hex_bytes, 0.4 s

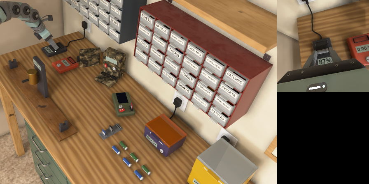R -376 1006 1421, 35 88 31, 65 1 -76, 49. Camera 1052, 8 68 73, 99 -12 0

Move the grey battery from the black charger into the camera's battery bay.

8098007EA800800800ACC
